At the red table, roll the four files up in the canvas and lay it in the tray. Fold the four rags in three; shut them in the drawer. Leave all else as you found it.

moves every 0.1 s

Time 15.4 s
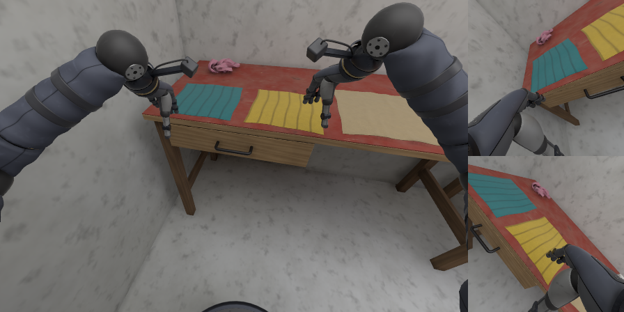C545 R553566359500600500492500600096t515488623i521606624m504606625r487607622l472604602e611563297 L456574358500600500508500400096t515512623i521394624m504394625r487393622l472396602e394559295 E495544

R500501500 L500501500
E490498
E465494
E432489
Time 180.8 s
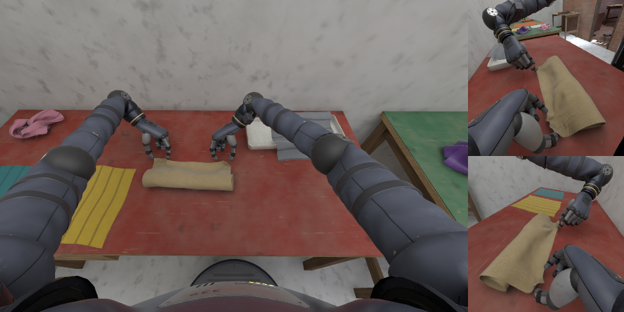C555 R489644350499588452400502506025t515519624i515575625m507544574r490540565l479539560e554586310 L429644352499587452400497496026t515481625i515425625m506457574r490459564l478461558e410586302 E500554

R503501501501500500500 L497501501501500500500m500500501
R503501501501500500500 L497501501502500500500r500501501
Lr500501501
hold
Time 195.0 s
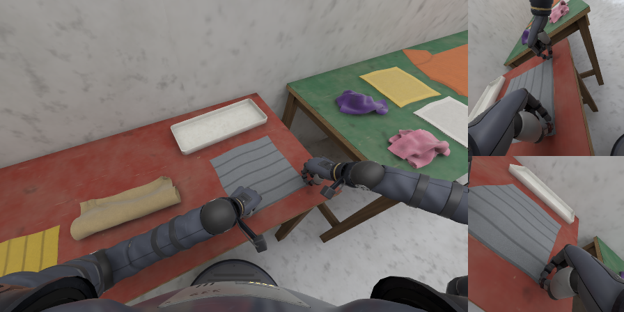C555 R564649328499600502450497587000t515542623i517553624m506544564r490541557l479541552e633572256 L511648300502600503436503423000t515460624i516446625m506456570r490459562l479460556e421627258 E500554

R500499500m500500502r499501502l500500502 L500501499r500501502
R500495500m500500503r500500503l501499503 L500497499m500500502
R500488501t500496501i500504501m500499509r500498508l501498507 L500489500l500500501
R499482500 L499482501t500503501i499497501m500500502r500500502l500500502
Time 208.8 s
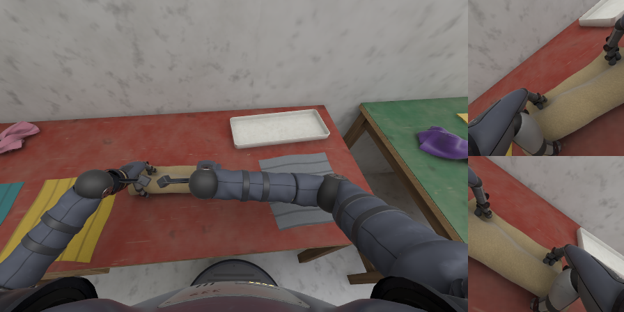C555 R474647325493600500496500600070t515503624i523585625m506590625r490540566l479539560e559606296 L425647325507600500503500400076t515494625i524398626m506409625r490460566l479461560e385609229 E500554

Rt500505500i500495500m500495500 Lt500496500m500505500
Ri500495500m500495500 Lt500496500m500505500
Rt500504500i500495500m500495500 Lt500496500m500505500
Rt500504500i500495500m500495500 Lm500505500
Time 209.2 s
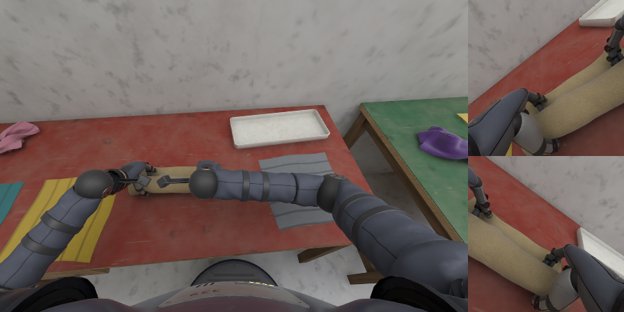C555 R474647325493600500496500600059t515508624i523580625m506584625r490540566l479539560e559606296 L425647325507600500503500400068t515490624i524398626m506415625r490460566l479461560e385609229 E500554

Rt500504500i500495500m500495500 Lt500497500m500505500
Rt500504500i500495500m500495500 Lt500497500m500505500
Rt500504500i500495500m500495500 Lt500497500m500505500
Rt500504500i500495500m500495500 Lt500497500m500505500
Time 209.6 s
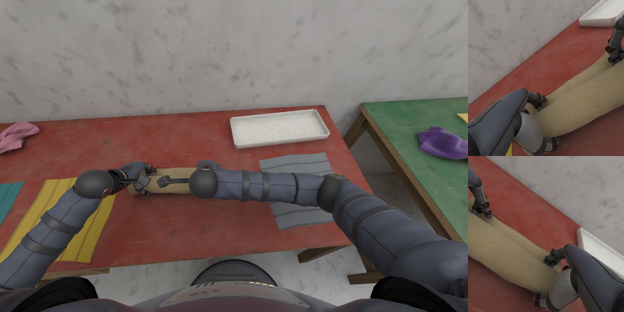C555 R474647325493600500496500600049t515512624i523575625m506578625r490540566l479539560e559606296 L425647325507600500503500400063t515487625i524398626m506421625r490460566l479461560e385609229 E500554

Rt500505500i500495500m500495500 Lt500497500m500505500
Ri500495500m500495500 Lm500505500
Rt500505500i500494500m500495500 Lt500497500m500505500
Rt500506500i500494500m500495500 Lm500506500
Rt500501500i500498500m500494500
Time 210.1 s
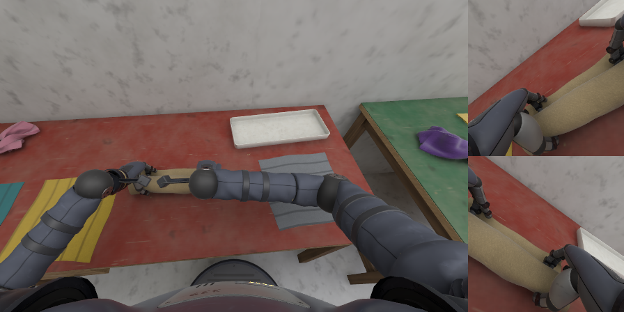C555 R474647325493600500496500600046t515512625i524573626m506573626r490540566l479539560e559606296 L425647325507600500503500400059t515486625i524398626m506425626r490460566l479461560e385609229 E500554

Ri500498499m500494499 Lm500507499
Rm500493499 Lm500502499
Rt500502499m500493499 Lt500498500i499500500m500504499
Rm500498499 Lt501488498i499504501m500508497r500500498l500500498
Rt500512499i499495499m500495498r500500499l500501499 Lt501480496i499509502m500512496r500500497
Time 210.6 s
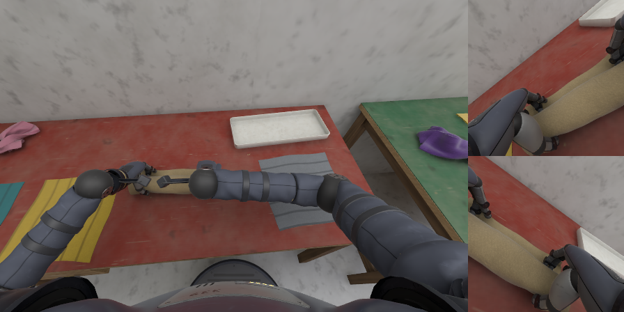C555 R474647325493600500496500600046t515510624i524572625m506570626r490540566l479539560e559606296 L425647325507600500503500400057t515486624i523401627m506426626r490460565l479461559e385609229 E500554

Rt501521498i499491498m500491496r500500497l500500497 Lt502477495i500509502m500514495l501500497
Rt501527496i499488497m499487495l501500497 Lt501478496i500505501r500500497l501499497
Rr500500497l501500497 Lt501479496i500501500m499516495r500500497
Rr500500497l501501497 Lr500500497l500500498
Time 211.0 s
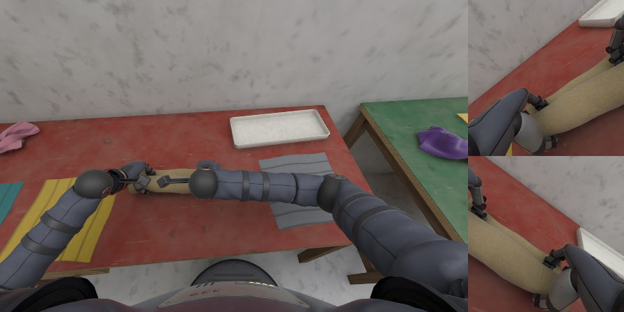C555 R474647325493600500496500600046t516511624i524572625m506571626r490540563l479539556e559606297 L425647325507600500503500400050t515483624i523412629m507423626r490460561l479460555e385609229 E500554

Lr500500497l500500498
Rr500500497l500500498 Lt502479496m499518495l500500498
Rr500501497l500500498 Lr500499497l500499498
Rl500500498 L500501500500499500500l500499498
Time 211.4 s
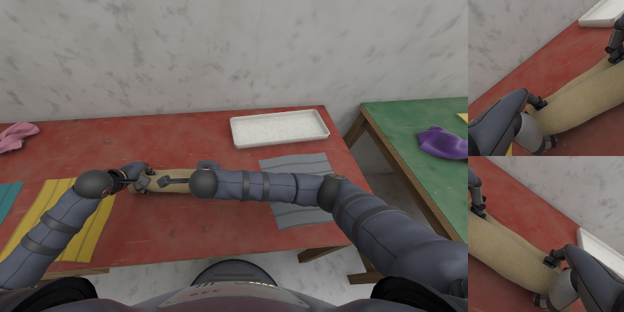C555 R474647325493600500496500600045t515511624i524572625m506571625r490540559l479540553e559606297 L425647325507600500503500400049t514483624i522414629m506423626r491459558l479460553e384609229 E500554

Rr500501498l500501498
Rr500501498 Lr499499499l500499499
R500499500l500501499 L500500501r499499499l500499499
R500497500r500501499l500501499 L500497501
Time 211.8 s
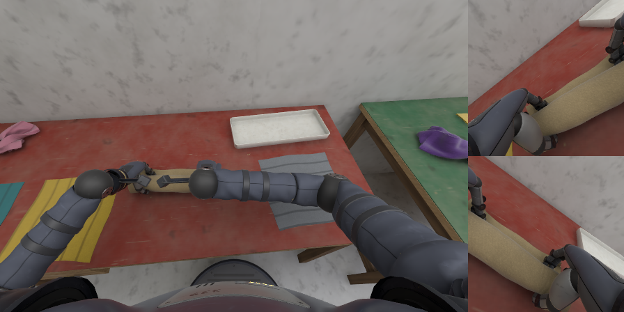C555 R474646325493600500496500600046t515511624i524572625m506571625r490541557l478541552e559606297 L425646325507600500503500400049t514483624i522414629m506423626r490458557l478459551e385609229 E500554

R500494500r499501499 L500494500r500499499
R500491500l500501499 L500491500m500518495
R500489499r499501499 L500489500r500499499
R500487499 L500487500
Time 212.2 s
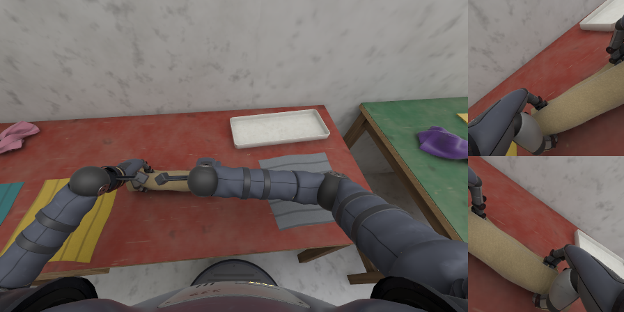C555 R474642325493600500496499600046t515511624i524572625m506571625r489542556l478542551e559605297 L425642325507600500504500400049t514482624i522414629m507423626r490457556l478458551e384608230 E500554

R500487500499500500500 L500487500
R500488500r500501500 L500488500
R500488499 L500488500
R500488499 L500488500
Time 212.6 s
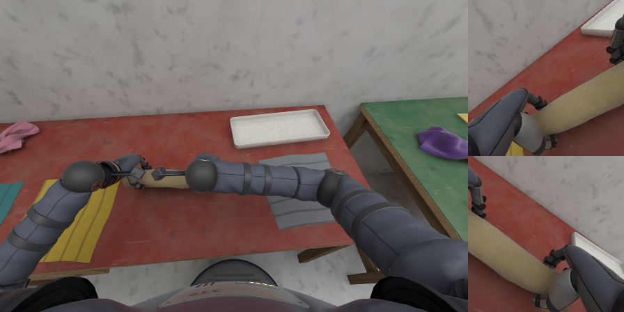C555 R474637325493600500496500600045t515511624i524572625m506571625r490543556l478542551e558604298 L425637325507600501503500400049t514482624i522414629m507423626r490457556l478458551e382607232 E500554

R500488500 L500488500i500497499
R500488500499500500500 L500488499
R500489499e498494505 L501488500
R500490499e499494505 L501490500
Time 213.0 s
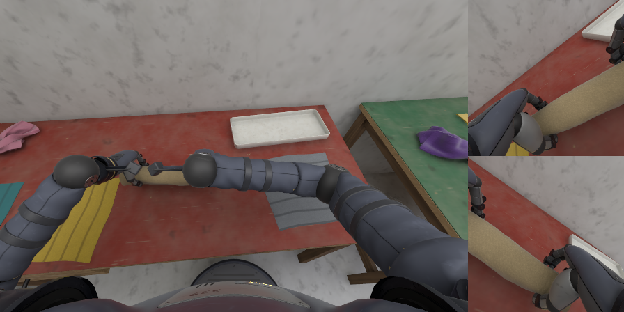C555 R474631325493600500496500600045t515511624i524572625m506571625r490543556l478542551e558602300 L425631325507600500504500400048t514482624i522415629m507423626r490457556l478458551e381606234 E500554

R500492500 L500492500
R500494500 L500494500
hold
hold
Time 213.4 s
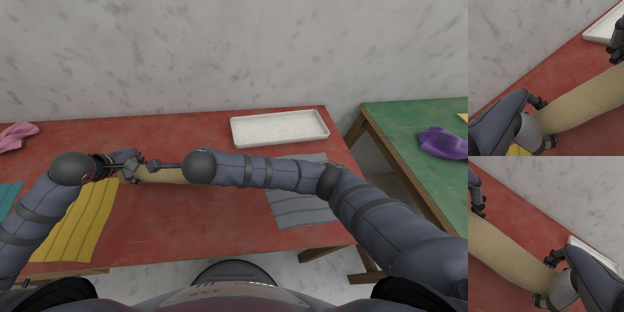C555 R474629325493600500496500600045t515511624i524572625m506571625r490543556l478542551e557600301 L425629325507600500504500400048t514482624i522415629m507423626r490457556l478458551e381605235 E500554

hold
hold
hold
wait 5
B500500498
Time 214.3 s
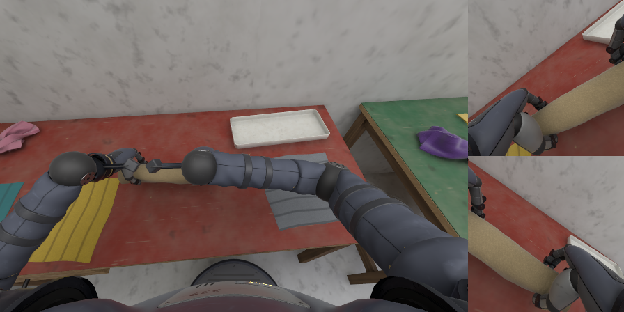C555 R474629325493600500496500600045t515511624i524572625m506571625r490543556l478542551e557601301 L425629325507600500504500400048t514482624i522415629m507423626r490457556l478458551e380605235 E500554

B501500495
B502500492
B503500490
B503500488
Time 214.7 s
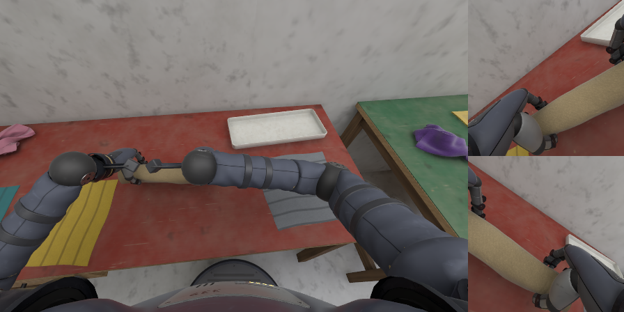C555 R474629325493600500496500600045t515511624i524572625m506571625r490543556l478542551e557601301 L425629325507600500504500400048t514482624i522415629m507423626r490457556l478458551e381605235 E500554

B503500487
B504500485
B504500484
B504500483
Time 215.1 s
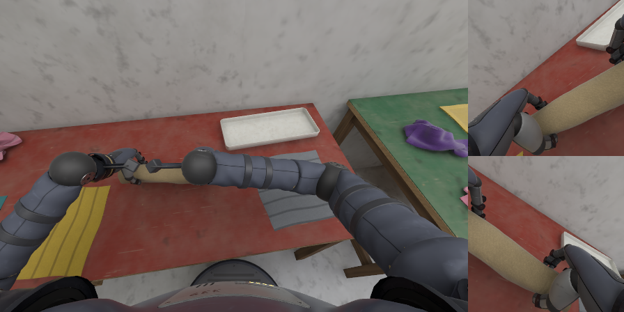C555 R474629325493600500496500600045t515511624i524572625m506571625r490543556l478542551e557601301 L425629325507600500504500400048t514482624i522415629m507423626r490457556l478458551e381605235 E500554

B504500484
B504500484
B504500484
B504500485
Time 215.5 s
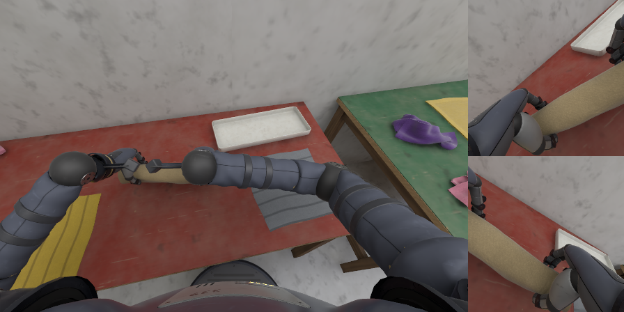C555 R474629325493600500496500600045t515511624i524572625m506571625r490543556l478542551e557601301 L425629325507600500504500400048t514482624i522415629m507423626r490457556l478458551e381605235 E500554

B504500487
B503500489
B502500491
B502500493
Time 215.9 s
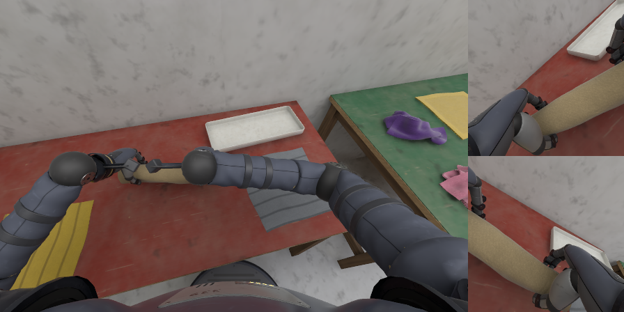C555 R474629325493600500496500600045t515511624i524572625m506571625r490543556l478542551e557601301 L425630325507600500504500400048t514482624i522415629m507423626r490457556l478458551e381605235 E500554

B501500495
hold
B500500498
B501500496
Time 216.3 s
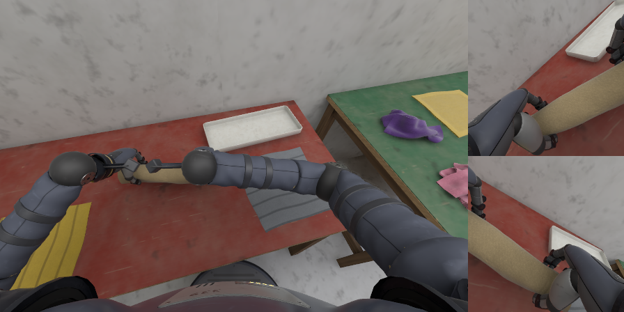C555 R474629325493600500496500600045t515511624i524572625m506571625r490543556l478542551e557601301 L425629325507600500504500400048t514482624i522415629m507423626r490457556l478458551e380605235 E500554

B502500493
B503500490
B504500487
B504500485
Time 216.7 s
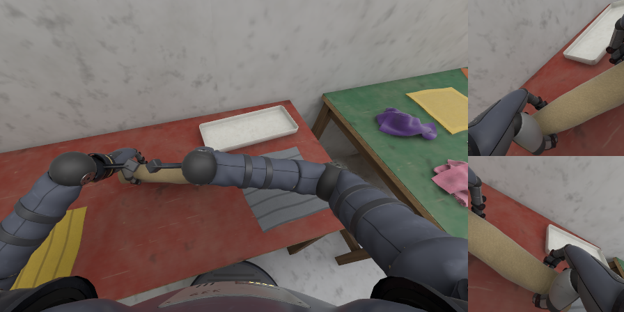C555 R474629325493600500496500600045t515511624i524572625m506571625r490543556l478542551e557601301 L425629325507600500504500400049t514482624i522415629m507423626r490457556l478458551e381605235 E500554

B504500484
B504500484
B504500484
B503500486
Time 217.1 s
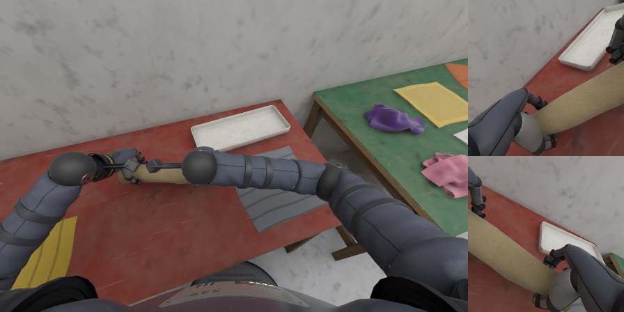C555 R474629325493600500496500600045t514511624i524572625m506571625r490543556l478542551e557601301 L425630325507600500504500400049t514482624i522415629m507423626r490457556l478458551e381605235 E500554

B503500487
B503500490
B502500492
B501500495
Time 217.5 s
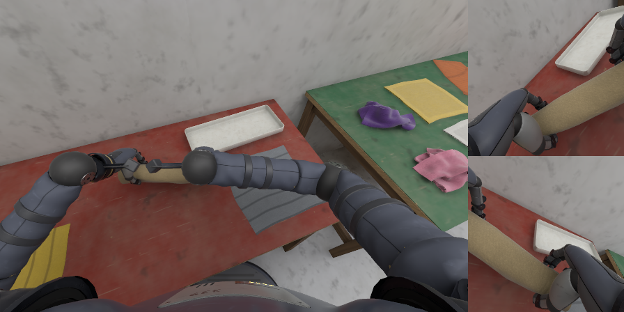C555 R474629325493600500496500600045t514511624i524572625m506571625r490543556l478542551e557601301 L425630325507600500504500400049t514482624i522415629m507423626r490457556l478458551e380605235 E500554

hold
Rm500487496
hold
hold
hold
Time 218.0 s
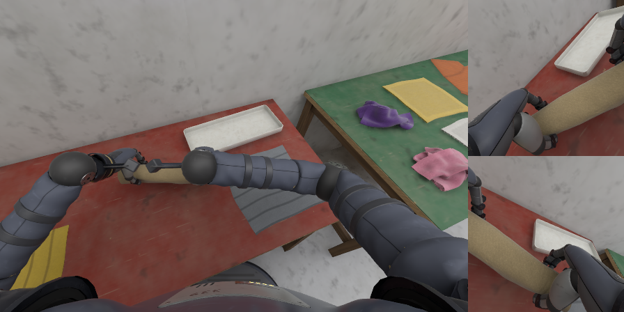C555 R474629325493600500496500600045t514511624i524571625m506571625r490543556l478542551e557601301 L425629325507600500504500400049t514482624i522415629m507423626r490457556l478458551e381605235 E500554

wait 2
R502500501 L503500500
R505500503499499500500 L505500501500499500500
R508501505499498500500 L508500503500498500500
R510501507500497500500 L511501503500497500500
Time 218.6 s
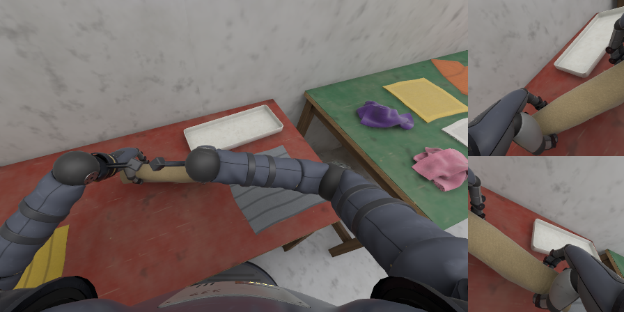C555 R476629327493600499495501600045t514511624i524571625m506571625r490543556l478542551e560600301 L427630325507600501505500400049t514482624i522415629m507423626r490457556l478458551e382606237 E500554

R513501509500497500500 L514501504500497500500
R515500510500497500500 L516501505500496500500
R518501512500496500500 L519501507500496500500
R521501514499495500500 L521501507500496500500
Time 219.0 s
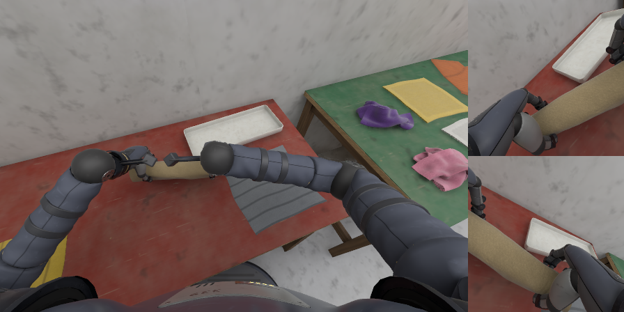C555 R482630331493600499490500599045t514511624i524571625m506571625r490543556l478542551e567599301 L434630328507600501510500400049t514482624i522415629m507423626r490457556l478458551e387611242 E500554

R523501516499495500500 L524501507500495500500
R524501517500495500500e528491499 L525501508500494500500
R525502517500495500500e529490498 L526501509500494500500
R525502517500494500500 L526501509500494500500
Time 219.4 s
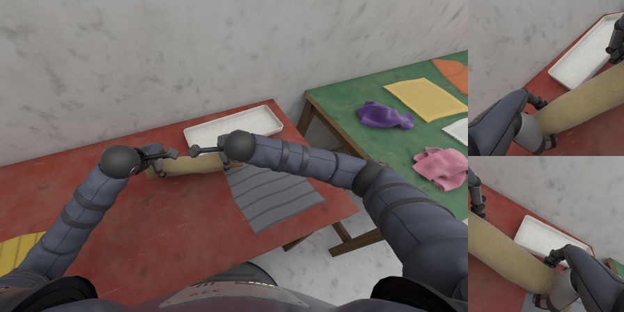C555 R492630339493600499482500598045t514511624i524571625m506571625r490543556l478542551e579596300 L444630331507600502517500402049t514482624i522415629m507423626r490457556l478458551e397618251 E500554

R524501517499494501500 L526502508500494500500
R524501518499494500500 L527501508500494500500
R524501518500494500500 L527501509500494500500
R524501518500495500500 L527501509500494500500
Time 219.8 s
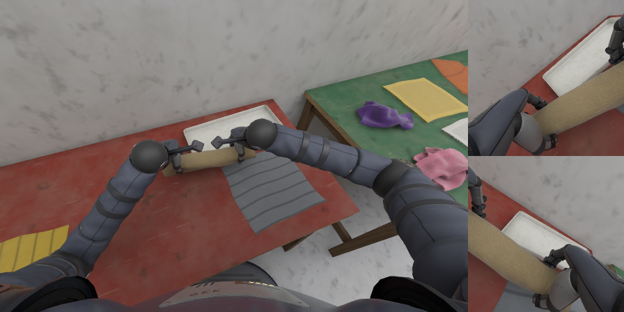C555 R503631347493600498473500596045t514511624i524571625m506571625r490543556l478542551e590592298 L456631335507600502526500403049t514482624i522414629m507423626r490457556l478458551e409622260 E500554

R525502517500495500500 L527502508500494500500
R525502517500494500500 L527501508500494500500
R525501517500494500500e518488495 L528501509500494500500
R525501518500495500500e516488496 L528501509500494500500
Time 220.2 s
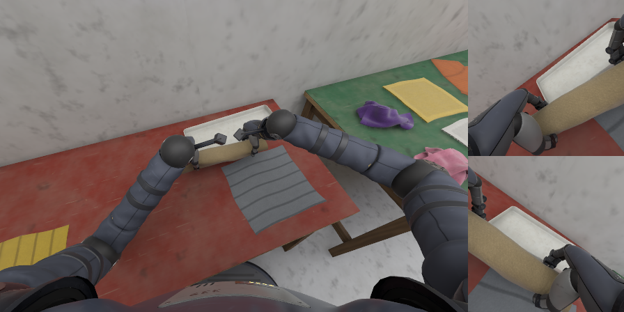C555 R514631355493600497465500594045t514511624i524571625m506571625r490543556l478542551e598589295 L468632339507600503534500406049t514482624i522414629m507423626r490457556l478458551e421624267 E500554

R524502518499495500500e514490496 L528502509500494500500
R524502518499494500500e512492496 L527501509500494500500
R523501517500494500500e510492497 L526501509500494500500
R521502517500495500500e508493498 L524502509500495500500
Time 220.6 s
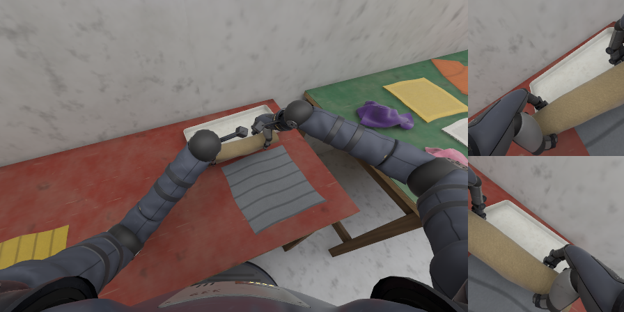C555 R524632363493600497457500590045t514511624i524571625m506571625r490543556l478542551e603585294 L480632343506600503542500409049t514482624i522414629m507423626r490457556l478458551e434624273 E500554

R517503517500496500500e503495501 L519503511500496500500
R511504518500497500500e498497503 L513504513500496500500
R504505519e492498507 L505505517
R498506520 L498506519
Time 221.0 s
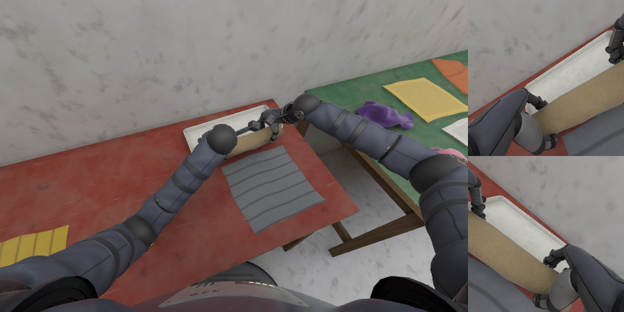C555 R529634371493600496453500588045t514511624i524571625m506571625r490543556l478542551e602583295 L486634349506600503546500411049t514482624i522414629m507423626r490457556l478458551e440622277 E500554

R495505519 L495505519
R494503518 L494504518
R494502518 L494502518
R494502518 L494502518
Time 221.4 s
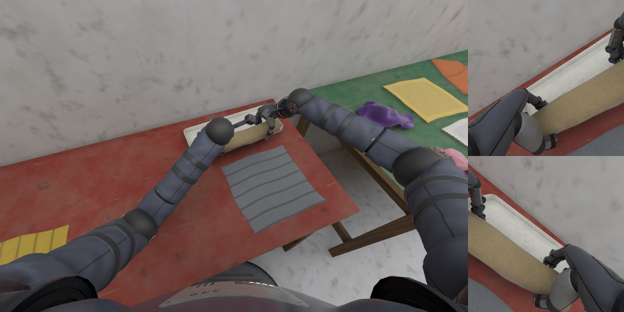C555 R527636379493600496453500588045t514511624i524571625m506571625r490543556l478542551e595584300 L484636357506600503546500411049t514482624i522414629m507423626r490457556l478458551e440620280 E500554

R494502518 L494501518
R494502518 L494502518
R495501517 L494501518
R495501515 L495502516e497493509
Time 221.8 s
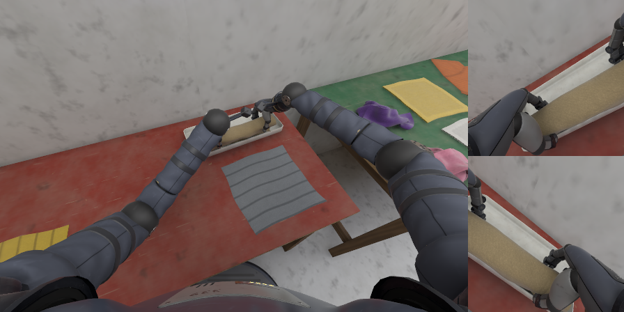C555 R525636387493600496453500588045t514511624i524571625m506571625r490543556l478542551e588583304 L481637366506600503546500411049t514482624i522414629m507423626r490457556l478458551e441617284 E500554

R496502513 L496502513
R496503511 L496502511
R497503509 L497504509
R498504507 L497505508
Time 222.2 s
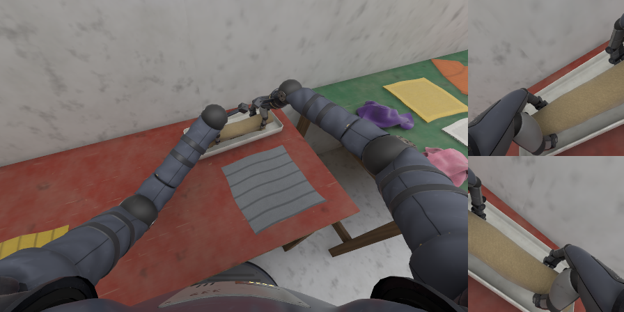C555 R523638393493600496453500588045t514511624i524571625m506571625r490543556l478542551e581583306 L480638371506600503546500411049t514482624i522414629m507423626r490457556l478458551e440615287 E500554

R498505507 L498505507
R498506507 L498505507
R498506507 L498506507
R498506506 L497506506
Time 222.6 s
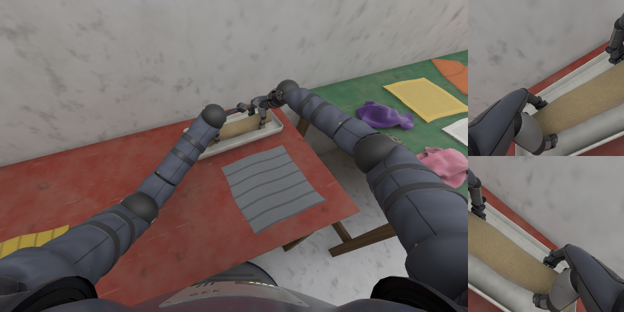C555 R522640396493600496453500588045t514511624i524571625m506571625r490543556l478542551e577583308 L479640374506600503546500411049t514482624i522414629m507423626r490457556l478458551e440614288 E500554

R498506506 L497506506
R498506507 L497506507
R498506507 L498506507
R498506507 L498505507
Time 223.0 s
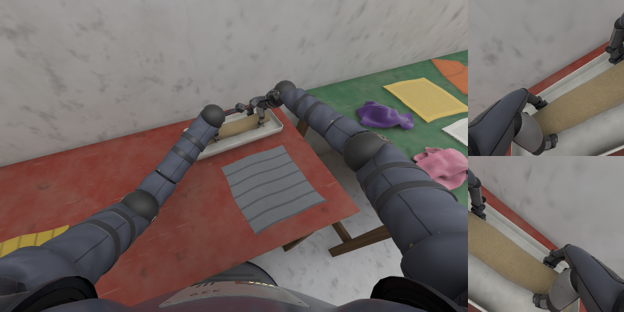C555 R521643399493600496453500588045t514511624i524571625m506571625r490543556l478542551e571583309 L478643377506600503546500411049t514482624i522413629m507423626r490457556l478458551e441614289 E500554

R498505506 L498505506
R499503504 L498504505
R499502502
hold
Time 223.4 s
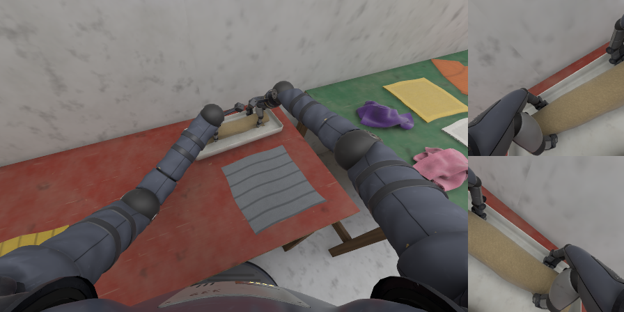C555 R521645402493600496453500588045t515511624i524571625m506571625r490543556l478542551e567583310 L477645380506600503546500411049t514482624i522413629m507423626r490457556l478458551e441613290 E500554

hold
hold
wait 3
R501499499
hold
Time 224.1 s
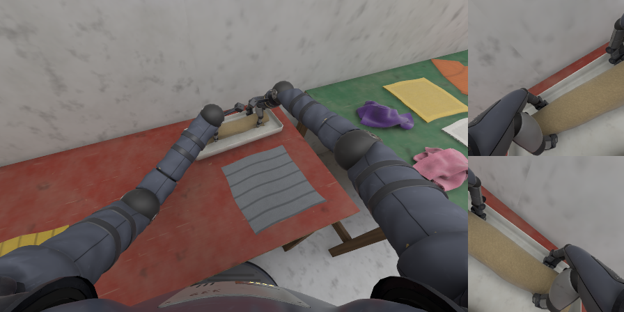C555 R521644401493600497453500589045t515511624i524571625m506571625r490543556l478542551e567583310 L477645380506600503546500411050t514482624i522413629m507423626r490457556l478458551e441613290 E500554

hold
hold
R500501500 L500502500
R500502500
R500502500 L499503500
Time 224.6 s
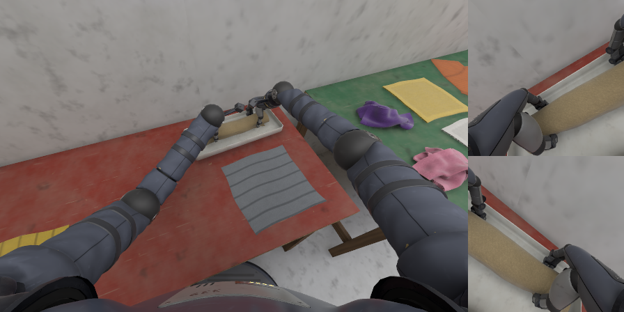C555 R521645402493600497454500589045t515511624i524571625m506571625r490543556l478542551e567583310 L477645380506600504546500411050t514482624i522413629m507423626r490457556l478458551e441613290 E500554

R500502500 L499504500
hold
hold
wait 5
L500500500
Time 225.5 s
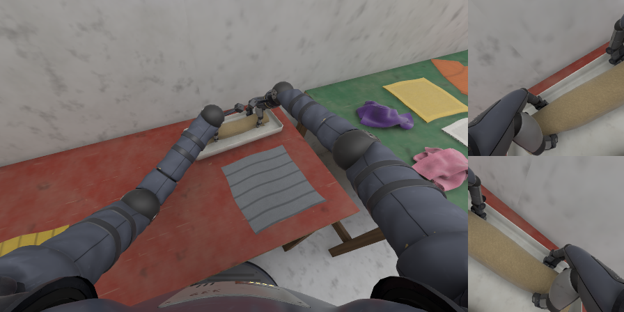C555 R521645402493600496454500589045t516512624i524571625m506571625r490543556l478542551e566583311 L477645380506600504546501411050t514482624i522413629m507423626r490457556l478458551e441613290 E500554

hold
hold
R500501500
L500500500
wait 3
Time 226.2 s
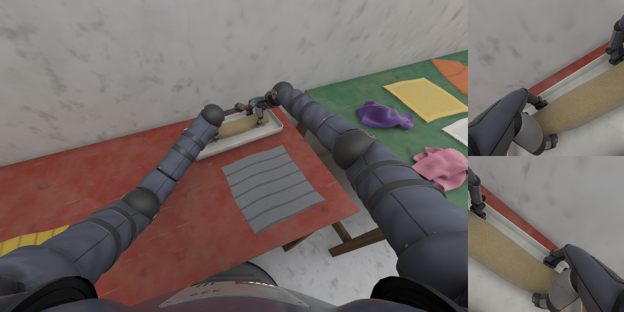C555 R521645402493600496454500589045t516512624i524571625m506571625r490543556l478542551e566583311 L477645380506600503546500411050t514482624i522413629m507423626r490457556l478458551e441613290 E500554

L500501500500500500500m499518495
Rt500518498i499495499m500495498r500499502l500499501 Lt502488499i501496499m499510498r500501502l500501501
Rt500505500i500507501m500507500r500498506l501498505 Lt501503501i501498498m499497499r500501503l501502505
Rt499497500i500514500m500515500l501498506 Lt501512500i501498497m499489499r500501506l500501505
R500501500t500494500i500514500m500514500 Lt500514500m500487499r500501505l500501504
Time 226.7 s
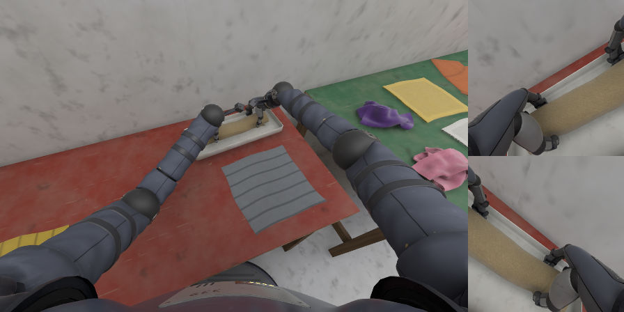C555 R521645402493600496453500588054t515512624i524581626m507581626r490541561l478540556e566583310 L477645380506600503546500411060t515489625i523412627m506416626r490459560l478460555e441613290 E500554

Rt500492500i500510500m500510500r500500502
Rt500496500i500503500m500503500r500500502l500500502 Lt500504500m500496500r500500502l500500502
Rt500499500r500500502 Lm500500499r500500502l501500502
Rr500500502l500500502 Lm500501500r500500502
Rr500500502 Lr500500502l501500501
Lr500500502l500500501
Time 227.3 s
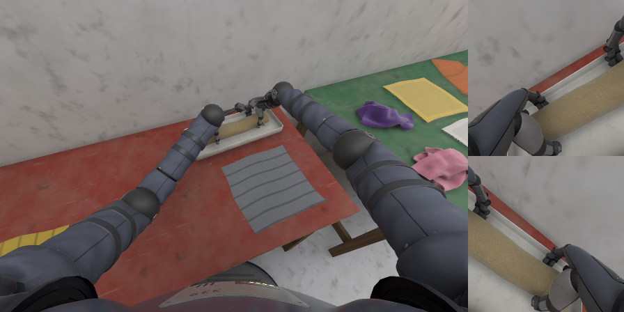C555 R521645402493600496453500588065t515507624i524586625m507587626r490541565l478540559e566583311 L477645380506600503546500411070t515496625i523411626m506411625r490459565l478460559e441613290 E500554

Rr500499501
Lr500501501
hold
hold
R499501500
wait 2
R500500500
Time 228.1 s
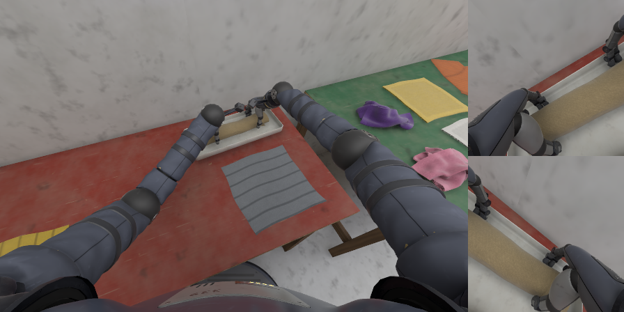C555 R521645402493600496453500588065t515507624i524586625m507587626r490540566l478540559e565583311 L477645380506600503546500411070t515496625i523411626m506411625r490460566l478460559e441613290 E500554

R501497500 L500499500
R501492500 L500495500
R500487500 L500489500
R500483500 L500484500
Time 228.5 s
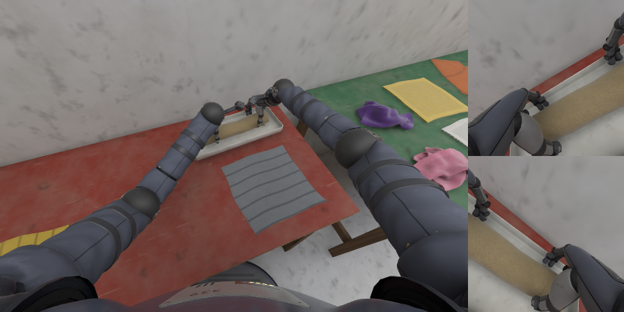C555 R521642402493600496453500588065t515507624i524586625m507587626r490540566l478540559e567582311 L477642380506600503546500411070t515496625i523411626m506411625r490460566l478460559e441612290 E500554

R501482499 L500481500
R501482499 L500481500
R501482499 L500482498
R502481498 L500482496
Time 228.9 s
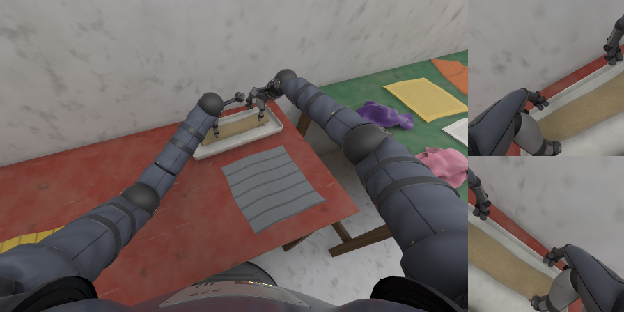C555 R521634402493600496453500588065t515507624i524586625m507587626r490540566l478540559e571579311 L477634380506600503546500411070t515496625i523411626m506411625r490460566l478460559e441610292 E500554

R506482494 L499482491
R511484489 L498484485
R516485485 L498485479e484500499
R519486482 L498486475e475497501
